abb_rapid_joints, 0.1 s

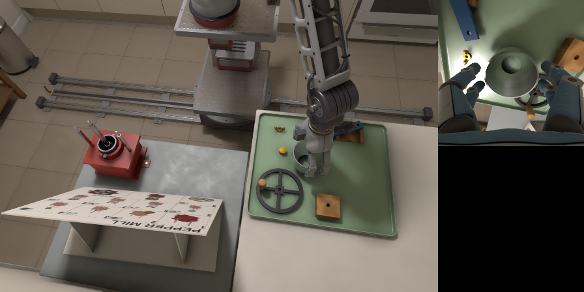R joints -36 45 96 1 38 17, 723 348 69, 0 1 -100, 95 31 0, 103, tips 18 -60 147, 18 59 147, -18 60 147, -18 -60 147. Torso joints 492. Base. Camera 1119 217 832, -45 -14 -88, -17 98 -7
MoveAbsJ [-35.5,45.5,96.2,0.5,38.1,17.1], vmax, fine, tool0;
g_MoveTo 103.3;
Set_thumb [18.3,-59.8,146.7];
Set_index [18.4,59.5,146.7];
Set_middle [-18.4,59.6,147.0];
Set_ring [-18.4,-59.6,146.8];
Set_torso [491.5];
Set_base [0.0,0.0,0.0];

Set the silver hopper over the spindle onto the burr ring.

g_MoveTo 91.0;
Set_thumb [18.3,-51.1,146.7];
Set_index [18.4,52.9,146.7];
Set_middle [-18.4,53.6,147.0];
Set_ring [-18.4,-53.0,146.8];
Set_base [0.0,0.2,0.0];
